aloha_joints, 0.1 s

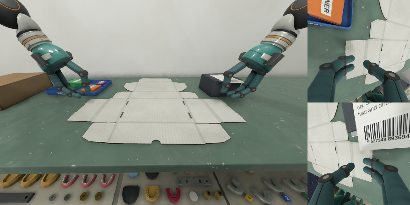R joints 90 69 -95 80 -49 60 -76, 521 -256 921, 0 46 -89, 0 -89 -46, 19, tips 0 -19 145, 12 18 147, -12 18 147. L joints 69 65 -60 80 -70 73 -66, 524 247 922, 1 -46 -89, -1 -89 46, 20, tips 0 19 145, 12 -18 146, -12 -18 146. Torso joints 482. Base. Head 0 30. Camera 199 0 1063, 87 0 -50, 0 -100 0
[1.205, 1.139, -1.048, 1.403, -1.230, 1.274, -1.151, 0.16, 0.000, 0.019, 0.145, 0.012, -0.018, 0.146, -0.012, -0.018, 0.146, 1.564, 1.207, -1.660, 1.399, -0.860, 1.044, -1.320, 0.15, 0.000, -0.019, 0.145, 0.012, 0.018, 0.147, -0.012, 0.018, 0.147, 0.482, 0.000, 0.000, 0.000, 0.003, 0.523]

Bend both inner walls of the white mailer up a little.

[1.126, 1.170, -1.046, 1.432, -1.232, 1.223, -1.199, 0.16, 0.000, 0.020, 0.146, 0.012, -0.018, 0.146, -0.012, -0.018, 0.146, 1.500, 1.242, -1.669, 1.428, -0.855, 0.995, -1.384, 0.15, 0.000, -0.019, 0.145, 0.012, 0.018, 0.147, -0.012, 0.018, 0.147, 0.482, 0.000, 0.000, 0.000, 0.004, 0.523]
